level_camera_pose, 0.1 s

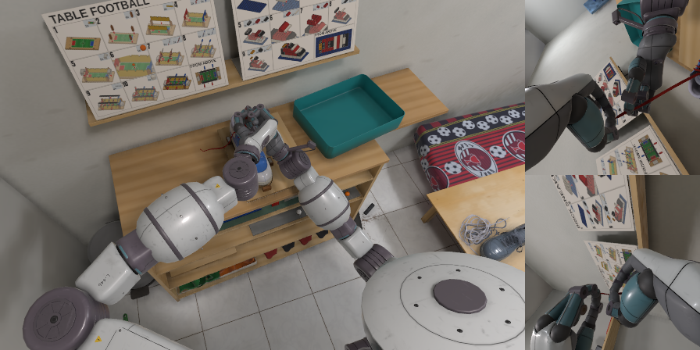R -53 726 664, -59 -72 -37, -41 -13 90, 0, tips 24 49 134, 28 65 136, 9 56 79. L -47 683 667, -45 0 89, -89 -1 -45, 0, tips 25 -50 134, 28 -65 136, 9 -56 79. Base. Camera 1826, 0 84 54, 100 0 0
R487681416441428463459487590000t500500500i500500500m500500500 L488671417455500589411499455000t500500500i500500500m500500500 B500500500

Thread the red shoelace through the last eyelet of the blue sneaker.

Rt501510495i502490494m500499500 Lt500505499i499493499m500501509
